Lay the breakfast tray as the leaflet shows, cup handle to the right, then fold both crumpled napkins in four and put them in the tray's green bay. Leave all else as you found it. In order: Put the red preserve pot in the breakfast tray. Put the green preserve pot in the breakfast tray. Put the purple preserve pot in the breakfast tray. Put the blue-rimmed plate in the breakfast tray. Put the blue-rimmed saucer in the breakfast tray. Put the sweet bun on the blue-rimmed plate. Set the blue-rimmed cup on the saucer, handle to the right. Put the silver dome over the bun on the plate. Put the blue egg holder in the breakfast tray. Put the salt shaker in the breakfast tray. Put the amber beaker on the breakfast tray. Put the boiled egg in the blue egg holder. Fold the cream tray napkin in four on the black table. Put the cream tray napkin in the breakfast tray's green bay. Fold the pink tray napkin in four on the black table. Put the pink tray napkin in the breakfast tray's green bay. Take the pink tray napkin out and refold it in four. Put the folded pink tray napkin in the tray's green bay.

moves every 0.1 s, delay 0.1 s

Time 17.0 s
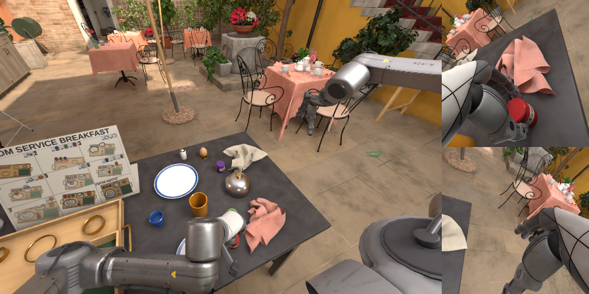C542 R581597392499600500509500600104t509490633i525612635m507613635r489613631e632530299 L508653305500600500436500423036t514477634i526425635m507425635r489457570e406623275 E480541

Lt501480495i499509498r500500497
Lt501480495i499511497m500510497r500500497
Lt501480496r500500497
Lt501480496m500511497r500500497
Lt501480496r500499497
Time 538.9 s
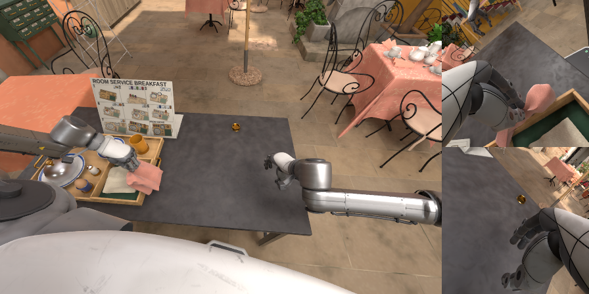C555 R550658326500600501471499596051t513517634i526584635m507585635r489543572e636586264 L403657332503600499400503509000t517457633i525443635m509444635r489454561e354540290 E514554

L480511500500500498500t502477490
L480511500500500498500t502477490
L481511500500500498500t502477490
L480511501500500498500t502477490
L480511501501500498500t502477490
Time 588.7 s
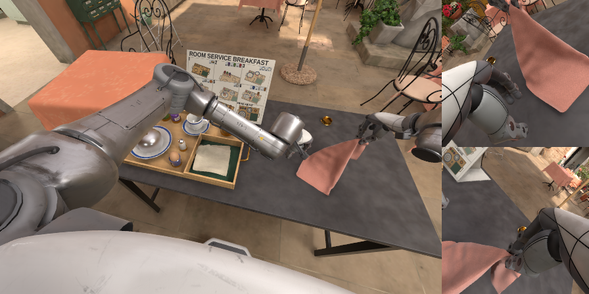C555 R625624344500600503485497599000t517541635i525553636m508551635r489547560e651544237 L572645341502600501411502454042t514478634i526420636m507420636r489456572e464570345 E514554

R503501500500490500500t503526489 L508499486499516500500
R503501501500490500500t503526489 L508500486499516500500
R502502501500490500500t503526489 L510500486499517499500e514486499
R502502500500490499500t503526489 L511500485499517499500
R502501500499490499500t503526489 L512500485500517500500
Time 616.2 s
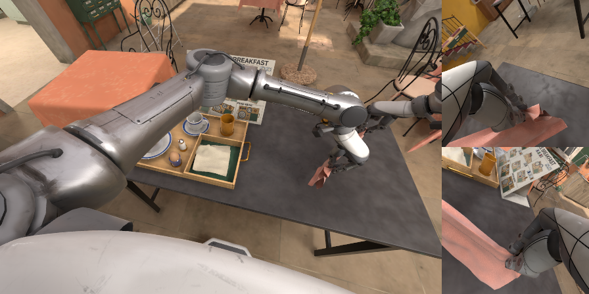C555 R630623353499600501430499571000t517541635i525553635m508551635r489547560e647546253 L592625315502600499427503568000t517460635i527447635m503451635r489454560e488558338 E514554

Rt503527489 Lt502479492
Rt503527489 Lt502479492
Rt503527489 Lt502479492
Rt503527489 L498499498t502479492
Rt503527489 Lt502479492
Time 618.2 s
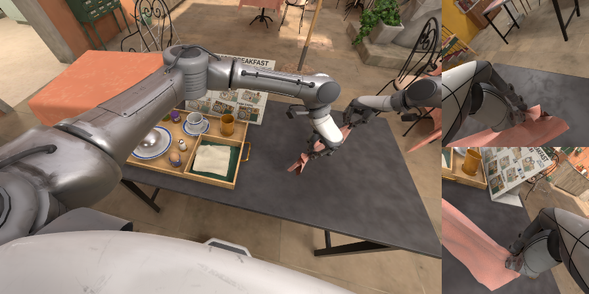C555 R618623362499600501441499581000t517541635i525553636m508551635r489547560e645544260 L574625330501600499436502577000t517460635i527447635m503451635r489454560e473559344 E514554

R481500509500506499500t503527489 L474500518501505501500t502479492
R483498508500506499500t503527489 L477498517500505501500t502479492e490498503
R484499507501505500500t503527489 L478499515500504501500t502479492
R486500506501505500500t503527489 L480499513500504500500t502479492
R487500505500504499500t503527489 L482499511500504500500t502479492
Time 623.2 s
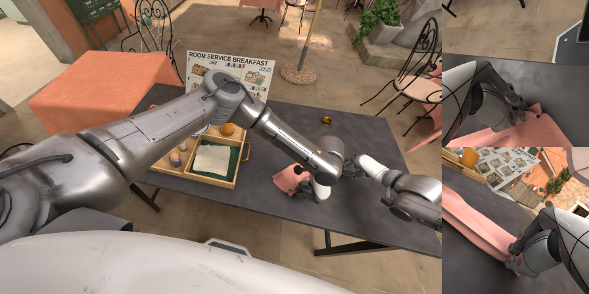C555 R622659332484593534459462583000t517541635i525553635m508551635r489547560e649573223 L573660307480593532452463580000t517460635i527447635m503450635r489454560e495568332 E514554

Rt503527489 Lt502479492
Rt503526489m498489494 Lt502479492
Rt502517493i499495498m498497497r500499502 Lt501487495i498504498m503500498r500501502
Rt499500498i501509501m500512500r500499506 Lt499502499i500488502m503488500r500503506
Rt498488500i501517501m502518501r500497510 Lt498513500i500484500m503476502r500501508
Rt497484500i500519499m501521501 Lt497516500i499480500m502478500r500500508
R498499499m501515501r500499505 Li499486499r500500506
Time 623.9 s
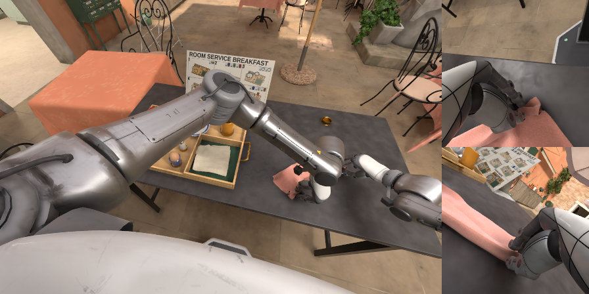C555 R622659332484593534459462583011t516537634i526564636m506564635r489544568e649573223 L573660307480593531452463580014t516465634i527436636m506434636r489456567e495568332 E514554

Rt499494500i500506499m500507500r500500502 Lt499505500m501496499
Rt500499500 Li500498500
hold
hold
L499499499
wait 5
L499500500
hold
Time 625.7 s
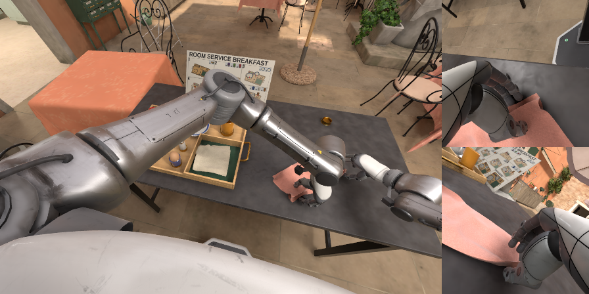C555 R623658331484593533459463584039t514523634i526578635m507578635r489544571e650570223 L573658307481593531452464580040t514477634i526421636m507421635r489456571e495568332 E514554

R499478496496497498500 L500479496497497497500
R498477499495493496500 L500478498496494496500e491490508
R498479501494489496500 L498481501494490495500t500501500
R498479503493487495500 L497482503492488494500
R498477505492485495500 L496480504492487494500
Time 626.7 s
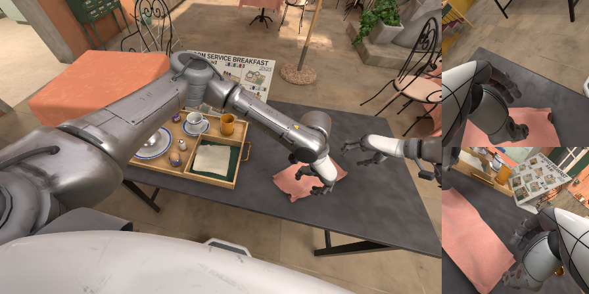C555 R623639334489599512424484563045t514520634i526581635m507582635r489544571e648537249 L571640308490599508419487557046t514480634i526418636m507418635r489456571e475563343 E514554

R498490508497482497500e493504524 L491491504499483497500
R498490509498482497500e492504526 L489490505499483497500
R498489510499482497500e492506525 L488490505499483497500
R498489511499482497500e491507526 L488489505499483497500
R498490510498482497500 L489490505499483498500
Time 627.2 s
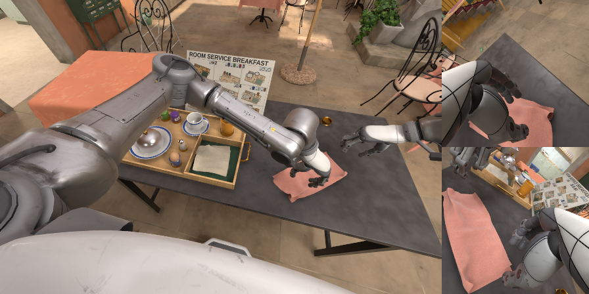C555 R623634339492600505406491533045t514520634i526581635m507582635r489544571e644538259 L566634311494600503404493527046t514480634i526418636m507418635r489456571e464567345 E514554

R499490511498482496500 L489489506499483498500
R499490511498483496500 L488490506500483498500
R498489511499483497500e487507526 L488489506500482497500
R497489510499483497500e487509525 L488490505500483497500
R498490509499484497500e486507525 L490491504499485498500
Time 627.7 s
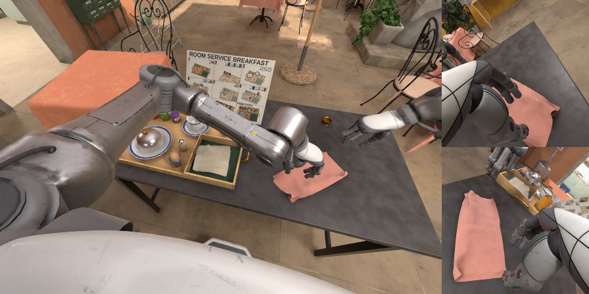C555 R623629344496600502400496506045t514520634i526581635m507582635r489544571e639539271 L561629314497600501400497499046t514480634i526418636m507418635r489456571e454573345 E514554

R499491508498486497500e486507524 L491491503499486498500
R499493506499489497500e488505520 L492494503500489499500
R498495504499492498500 L494496502500493499500
L497497500500496499500
hold
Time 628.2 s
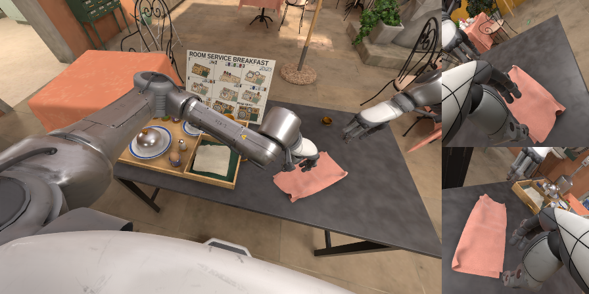C555 R623627347500600500401500488045t514520634i526581635m507582635r489544571e634539278 L558627316500600500402500482046t514480634i526418636m507418635r489456571e451576345 E514554

hold
L499499499
hold
hold
R497500496500498500500 L501501501500499500500
R495502492500497500500t500497500i500503500m500503500 L504503504500498500500t500503500i500497500m500497500
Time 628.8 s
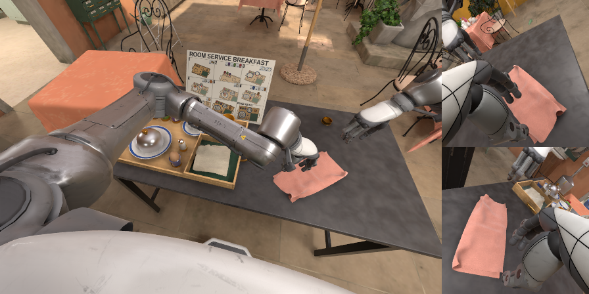C555 R623627347500600500401500488045t514520634i526581635m507582635r489544571e634539278 L558627316500600500402500482046t514480634i526418636m507418635r489456571e451576345 E514554

R493504488500495500500 L507505507501496500500
R491506484500493500500 L510507510501495500500
R489508479500491500500 L513509513500493500500e512504497
R487510475500490501500 L516511516500491499500
R486511474500490501500 L517511518501491499500
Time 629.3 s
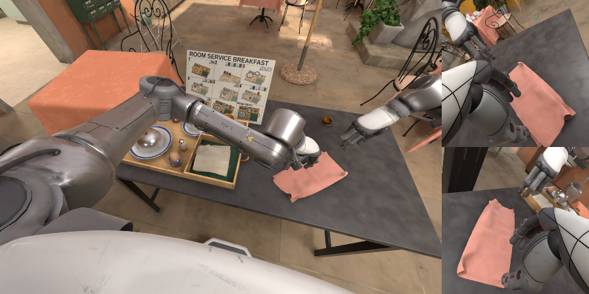C555 R619631339500600500403500476051t513517634i526584635m507585635r489544571e636538275 L564631321499600500404499473052t513483634i526415636m507415635r489456571e456579343 E514554

R486511474500490501500 L517512517501491499500
R486510475499489501500 L517511517501491499500
R485511476499489500500 L517513516501491499500
R484513478500491500500 L517514515501493499500
R482515480500494501500 L517516513501495499500
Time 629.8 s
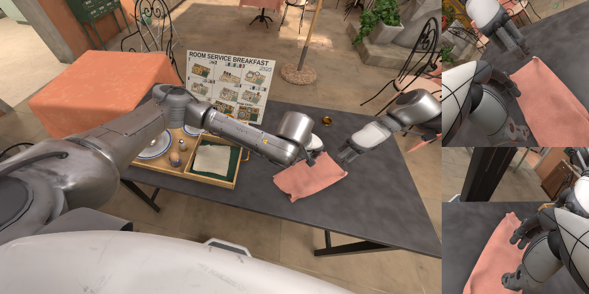C555 R612638326499600500410499457051t513517634i526584635m507585635r489544571e638538272 L574639331500600500410500457052t513483634i526415636m507415635r489456571e464585340 E514554

R481516483 L517517511
R480518486499499500500 L517518509
R479519488 L517519509
R479519489e496510507 L516520508e518506491
R481520490e496512508 L514521507
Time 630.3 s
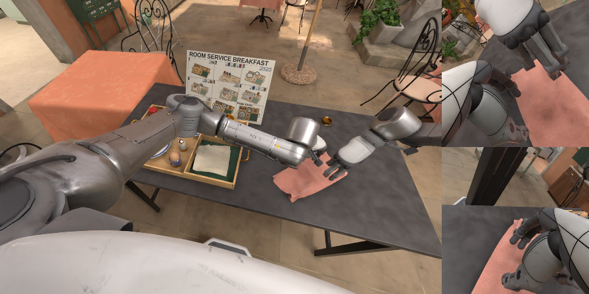C555 R602648319498600499411498455051t513517634i526584635m507585635r489544571e638542273 L584649336500600500410500455052t513483634i526415636m507415635r489456571e472589335 E514554

R484522491e496514508 L510522505
R490522495 L506522502
R495520498 L501520501
R498515499 L499514500
R499510499501500500500 L499509499
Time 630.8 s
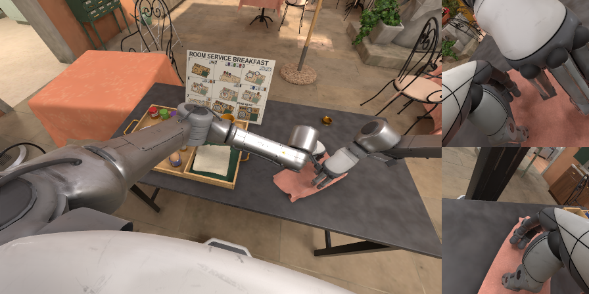C555 R598659317498600499411498455051t513517634i526584635m507585635r489544571e637548276 L587659338500600501410501456052t513483634i526415636m507415635r489456571e476593331 E514554

R499504499 L499505499
hold
hold
L499498499
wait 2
R499500499 L499500499
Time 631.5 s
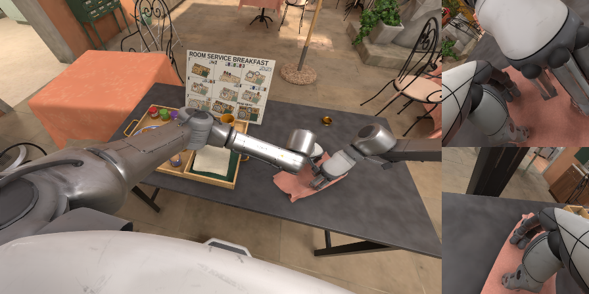C555 R598660317498600499411498455051t513517634i526584635m507585635r489544571e637549276 L587660338501600501410501456052t513483634i526415636m507415635r489456571e476594331 E514554

R499503499 L499504499
R499506499 L498506499
R499506499 L498506499
R499505499 L499505499
R499505499 L499505499
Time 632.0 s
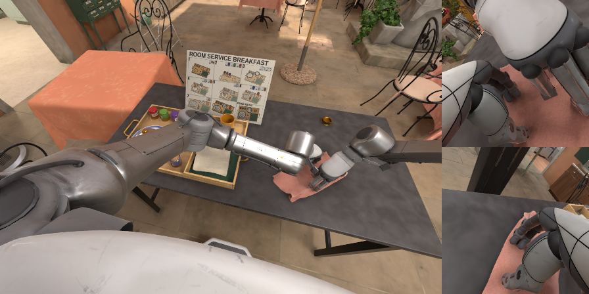C555 R598662318499600500411499455051t513517634i526584635m507585635r489544571e637551276 L588662339501600501410501456052t513483634i526415636m507415635r489456571e477596330 E514554

R499504499
R499503499
L499504500
Ri499501500
hold
Li499500500m499499501
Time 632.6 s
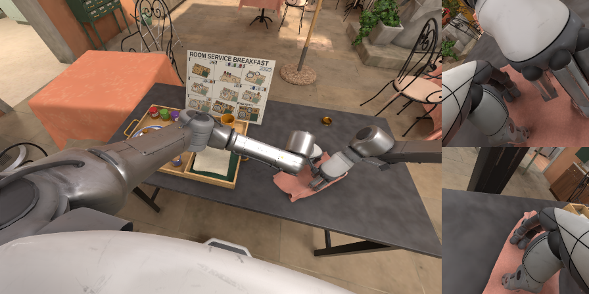C555 R598662318499600500411499455051t513517634i525585635m507584635r489544571e637551277 L588662339501600501410501456052t513483634i525416635m506416635r489456571e477596330 E514554

Rm500500501 L498503499
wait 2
Lm500499501
Li501500500
hold
Lt500499500m501499501
R500503500t501503500i501497500m500496500 L499504500t501496500i500503500m500503500
R501503500t501507500i501493500m500493500 L500504501t501493500i500507500m500507500
R502503500t502510500i500490500m500490500 L501504501t502490500i500510500m500510500
R502503500t502511500i500489500m500489500 L501503501t502489500i500511500m500511500
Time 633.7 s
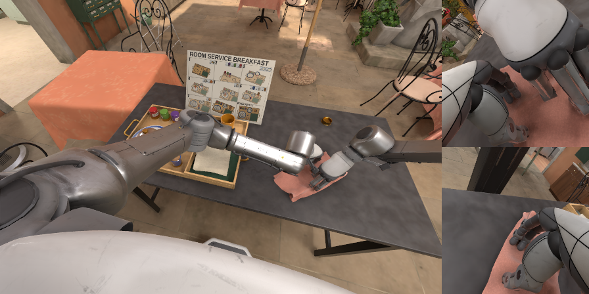C555 R599662318499600500411499455042t514520634i526579635m507578635r489544571e637551277 L589662339501600501410501456042t514479634i526421635m507422635r489456571e478596330 E514554

R502503500t502510500i500495500m500495500 L501504501t502490500i500505500m500505500
R502503500t500503500i500495500m500496500 L501504501t501497500i500505500m500504500
R502503500t500503500i500498500 L501504501t500497500
R502503500t500503500 L501503501t500500499i500501500m501500500
R503503500t500499500 L502503501t501491498i499504499m500503499r500500499
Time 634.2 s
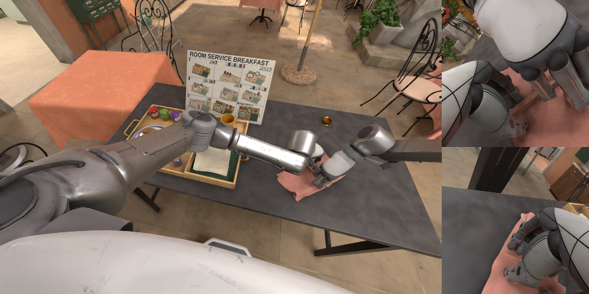C555 R600662319498600500411499455025t515529634i526571635m507571635r489544571e637552277 L590662339501600501410501456027t515473634i526429635m507429635r489456571e479595330 E514554

R503504499t500506499i499496499m500495499r500500499 L502503501t501483496i499508498m500507498r500500497
R503503499t501513497i499492498m500492497r500500497 L502503502t502479495i499509498m499509497
R503503500t501516495i499490497m500490496 L501503502t501485495m499507497r500500497
Rt500512497i499493499m500494498r500500497 Lt499495499m500504500r500500497
R501501499t499503499i500497500m500498500r500500497 L499502500t498502501i500500501m500500501r500500497
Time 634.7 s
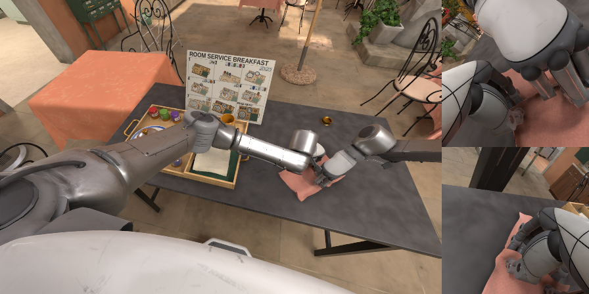C555 R601663319498600499411498455002t518544630i525562633m507562632r489544568e636553277 L591663340501600501410501456002t518456630i525438633m506438632r489456567e480595329 E514554

Rt498496502i500501502m500501502r500500497 Lt498505502i500499501m500499502r500500497
R500501499t498495502r500500497 Lt498505502r500499497
Rt498494502r500501497 Lt499505502r500499497
Ri501502501 Lt499504502i501497502r500499499
Rt499496502m500501501r500501500 Lt499505502m501498502r500500501
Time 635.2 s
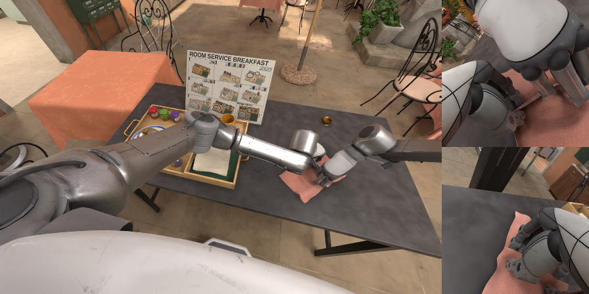C555 R601663319498600499411498455006t517540632i525561634m507563634r489545564e637552277 L591663340501600501410501456006t517460633i525438634m506437634r489455563e480595329 E514554

Rt499495502i501503501r500500502 Lr500500503
Rt499501500i500500501m500498500 Lt500498500i500501500m500502500r500501503
Rt500509497i499495499m500494498r500500501 Lt500490497i499505499m500505498r500500501
Rt501515495i499492498m499491497r500501498 Lt501484494i499508497m499508496r500499498
R500501500t501514495r500501497 Lt501485495m500507497r500499497
Rt501513496i499494498 Lt501486495i499507498
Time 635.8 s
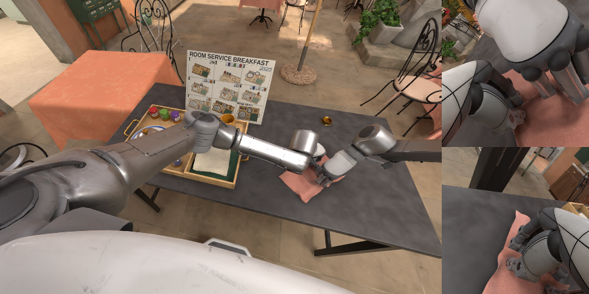C555 R601663319498600499411498455000t517543632i525559634m506559634r489545564e636552277 L591663340501600501410501456001t517458632i525440634m506440633r489455564e481595329 E514554

R500501499t501513495i499493498m500493497r500501497 Lt501486495m500506498r500499497
Rt501514495 Lt501486495
Rt501514495m500492497 Lt501485494i498508497m499507497
Rt501514495i499492497 Lt501485494r500500499
Rt501515494 Lt501484494
Rt501515494m499491496 Lt501484494
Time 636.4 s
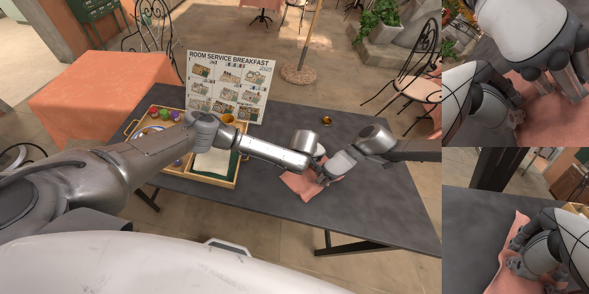C555 R601663319498600499411498455000t517543632i526558634m506558634r489546561e636552277 L591663340501600501410501456000t517457632i524440634m506442633r489454561e480595329 E514554

Rt501515494i498492497 Lt501484494
R500499499t501515494 L497501500t501484494
R500496499t501515494 L497498500t501485494i499509497
R499491499t501516494 L498493500t501485494
R499486499t501516494 L498487500t501485494
R499482498t501516494 L498481499t501485494
R499478498t501516494i498491497 L498478499t501485494
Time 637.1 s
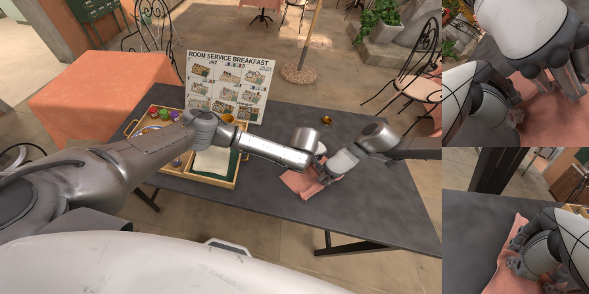C555 R601658319498600500411498455000t517543632i525558634m506558635r489546561e637548275 L591658340501600501410501456000t518457632i525441635m506442633r489454561e479593330 E514554

R499477499500500499500t501516494 L499477499t501485494
R499477499t501516494 L499477500t501485494
R499477499t501516494m500491496 L498478500499500501500t501485494
R499477499t501517494 L498477499t501485494e502484507
R499477499t501517494 L499476500t501485494e502482507
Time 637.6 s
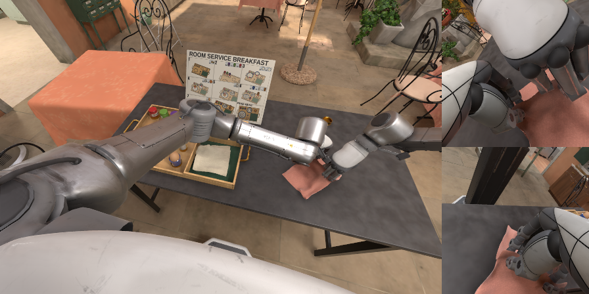C555 R601646319499600500411499455000t517543633i525558635m506558635r489546561e639540272 L591647340500600500410500455000t518457632i525441634m506442633r489454561e479587333 E514554

R499477499t501517493i498491496m500490495 L499477500t501485494
R499477499t501517493i498490496 L499477500t501485494
R499477499t501517493 L498477499t501485494
R499477499500500499500t501517493 L498476499500499500500t501485494
R498477499t501517493 L499477499t501485494
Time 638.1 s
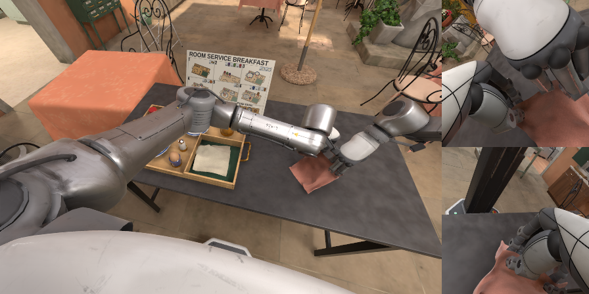C555 R601635319499600500411500455000t517543633i525558635m507558635r489546561e639533268 L591635340500600500411500455000t518457632i525441634m506442633r489454561e478580336 E514554

R498477498t501517493e499486497 L499477500t501485494
R499477499t501517493 L499477500t501485494
R499479499t501517493 L498479499t501485494
R499483499t501517493 L498482499t501485494
R499487499t501517493 L499486499t501485494m500507497
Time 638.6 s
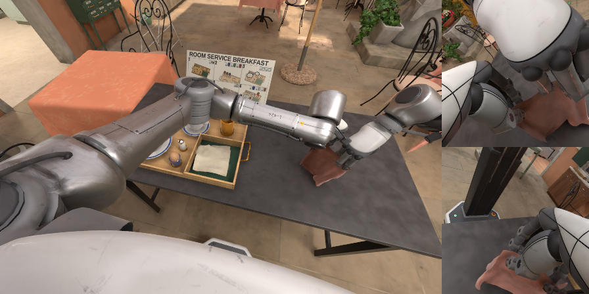C555 R601624319500600500411500455000t517543633i525558635m507558635r489546561e640527266 L591624340500600500411500455000t518457632i525441634m506442633r489454561e479574338 E514554

R499490499t501517493 L499490500t501485494
R499494499t501517493 L499494500t501485494
Rt501517493 Lt501484494
Rt501517493 Lt501484494i498509497
Rt501517493 Lt501484494
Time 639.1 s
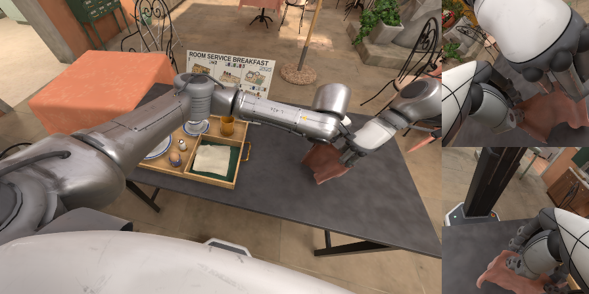C555 R601622319500600500411500455000t517543633i525558635m507558635r489546561e640526265 L591623340500600500411500455000t518456632i525440635m507443633r489454561e479573339 E514554

Rt501517493 Lt501484494m499507497
Rt501517493 Lt501484494
Rt501517493 L498499499t501484494i498510496
Rt501517493 Lt501484494
Rt501517493 Lt501484494
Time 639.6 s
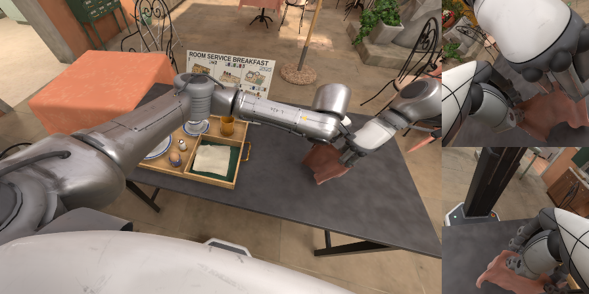C555 R601622319500600500411500455000t517543633i525558635m507558635r489546561e640526265 L591623340500600500411500455000t518456633i525441635m507443634r489454561e479573339 E514554

Rt501517493 Lt501484494
Rt501517493 Lt501483493
Rt501517493 Lt501483493
Rt501517493 Lt501483493
Rt501517493 Lt501483493
Rt501517493 Lt501483493
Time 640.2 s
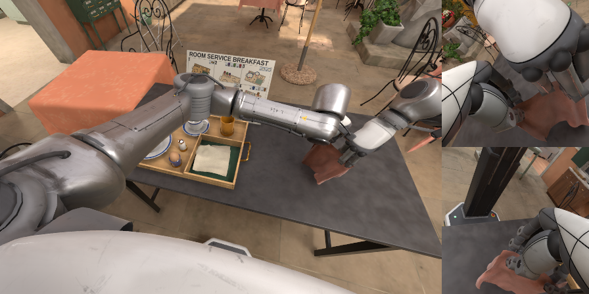C555 R601622319500600500411500455000t517543633i525558635m507558635r489546561e640526265 L591623340500600500411500455000t518456633i525440635m507443634r489454561e479573339 E514554

Rt501517493 Lt501483493
Rt501517493 Lt501484493
Rt501517493 Lt501484493
Rt501517493 Lt501484493
Rt501517493 Lt501483493
Rt501517493 Lt501483494m499508497
Rt501517493 Lt501483494
Rt501517493 Lt501483493
Rt501517493 Lt501483493i498511496m500508496
Rt501517493 Lt501483493
Rt501517493 Lt501483493
Rt501517493 Lt501483493
Rt501517493 Lt501482493
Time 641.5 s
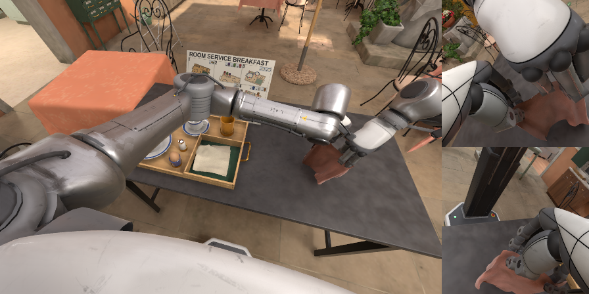C555 R601622319500600500411500455000t517543633i525558635m507558635r489546561e640526265 L591623340500600500411500455000t517456633i525441636m506443634r489454561e479573339 E514554

Rt501517493 Lt501482493
Rt501517493 Lt501482493
Rt501517493 Lt502482493
Rt501517493 Lt502482493
Rt501517493 Lt502482493
Rt501517493 Lt502482493
Rt501517493 Lt502482493i498512496
Rt501517493 Lt502482493
Rt501517493 Lt502482493
Rt501517493 Lt502482493m500509496
Rt501517493 Lt502481492
Rt501517493 Lt502481493m499509496
Rt501517493 Lt502481492i498512495
Rt501517493 Lt502481492
Rt501517493 Lt502481492
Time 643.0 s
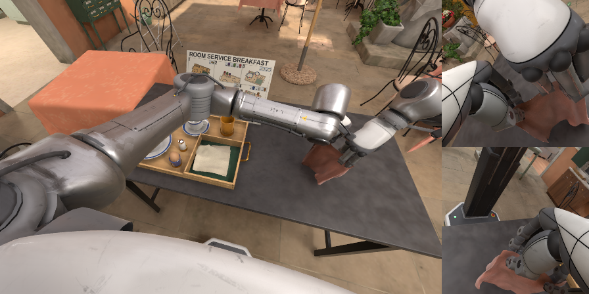C555 R601622319500600500411500455000t517543633i525558635m507558635r489546561e640526265 L591623340500600500411500455000t517457634i525441636m506444635r489454561e479573339 E514554

Rt501517493 Lt502481492
Rt501517493 Lt502481492
Rt501517493 Lt502481492
R497499499500501499500t501517493 L497499500500501500500t502481492
R495499499500502499500t501517493 L496499500t502481492
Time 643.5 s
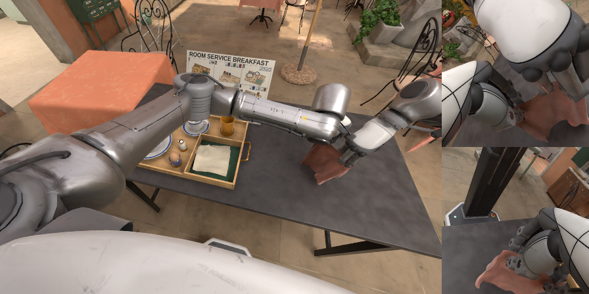C555 R601622319500600500410500455000t517543633i525558635m507558635r489546561e640526265 L590623340500600500411500455000t517457634i525441635m506444635r489454561e478573339 E514554

R491498499500503500500t501517493 L493498500500503500500t502481492
R488498498500504500500t501517493 L490498501500504500500t502481492
R483498498500506500500t501517493 L487498501500506500500t502481492e489495506
R480499498500507500500t501517493 L484498501500507500500t502481492
R477499498500508500500t501517493 L482498502500508500500t502481492
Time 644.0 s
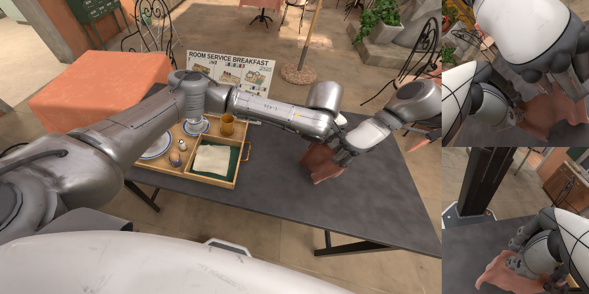C555 R594622319501600500407500464000t517543633i525558635m507558635r489546561e640525265 L585622340500600500407500464000t517456634i525441635m506444635r489454561e473571341 E514554

R475499498500509500500t501517493 L481499502500509500500t502481492
R474499498501509500500t501517493 L480499502500509500500t502481492
R473499498501509500500t501517493 L480499501500509500500t502481492
R472499498500510500500t501517493e497497505 L479499501499510500500t502481492
R470499497500512500500t501517493e496496506 L478499501499512500500t502481492
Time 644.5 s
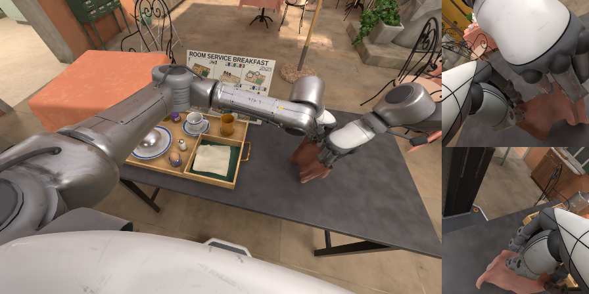C555 R581622319501600500402501480000t517543633i525558635m507558635r489546561e639524266 L576622341500600500402500480000t517456634i525441635m506444635r489454561e463570345 E514554

R467499497500513500500t501517493 L477499500500512499500t502481492
R466500497501513499500t501517493 L476500499500513499500t502481492
R465500497501512499500t501517493 L475501499500513499500t502481492
R465499498501512499500t501517493 L475500500500512498500t502481492
R465500499500511499500t501517493 L474500500500511498500t502481492
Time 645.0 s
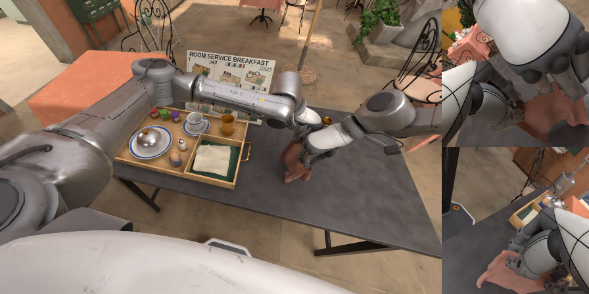C555 R566623318503600500400503500000t517543633i525558635m507558635r489546561e635521271 L566623341502600500400502499000t517456634i525442635m506444635r489454561e451568347 E514554

R466500500500510499500t501517493 L474500501499510499500t502481492
R466501500500509499500t501517493 L474500501499509498500t502481492
R467501501500509498500t501517493 L474501502499509498500t502481492e476491502
R466501501500508498500t501517493 L473501502499508498500t502481492
R467501502500507497500t501517493 L472501503499507497500t502481492
